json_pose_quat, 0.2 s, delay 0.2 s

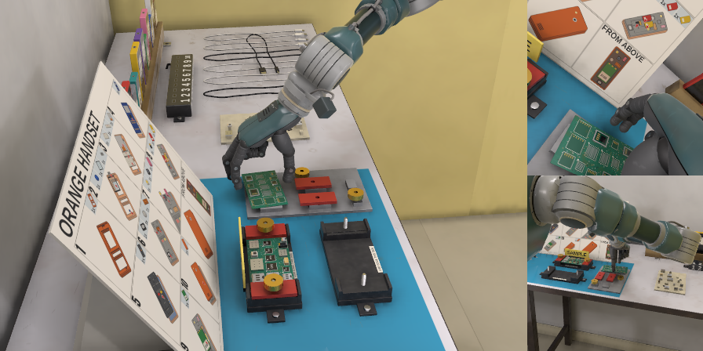R 563 -153 37, 0 1 -100, 100 3 0, 70, tips 15 4 124, 24 89 125, 6 89 125, -10 40 66, -22 39 59. Base. Camera 631 740 616, -7 -84 -54, -100 9 -2
{"arm": {"position": [0.563, -0.153, 0.037], "rotation": [0.001, -0.696, -0.718, -0.004], "gripper": 0.070, "thumb": [0.015, 0.004, 0.124], "index": [0.024, 0.089, 0.125], "middle": [0.006, 0.089, 0.125], "ring": [-0.010, 0.040, 0.066], "little": [-0.022, 0.039, 0.059]}, "base": [0.000, 0.000, 0.000]}

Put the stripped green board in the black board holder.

{"arm": {"position": [0.563, -0.152, 0.021], "rotation": [0.000, -0.673, -0.739, -0.003], "index": [0.023, 0.089, 0.125], "little": [-0.021, 0.039, 0.059]}}
